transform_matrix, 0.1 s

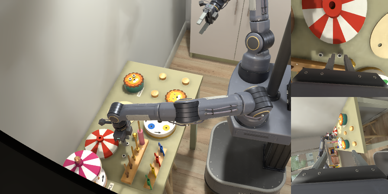R 371 -292 223, 39 85 -34, -14 -31 -94, 80. L 619 379 36, -5 0 -100, 0 -100 0, 28. Camera 210 1127 1336, 23 -61 -76, -96 -25 -8
right matrix: 0.909 -0.139 0.392 0.371 -0.416 -0.314 0.853 -0.292 0.004 -0.939 -0.344 0.223; gripper: 0.080
left matrix: 0.999 0.000 -0.049 0.619 0.000 -1.000 -0.001 0.379 -0.049 0.001 -0.999 0.036; gripper: 0.028

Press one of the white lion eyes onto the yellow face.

right matrix: 0.910 -0.139 0.391 0.371 -0.415 -0.314 0.854 -0.293 0.004 -0.939 -0.344 0.223
left matrix: 0.999 0.000 -0.049 0.618 0.000 -1.000 -0.001 0.378 -0.049 0.001 -0.999 0.024
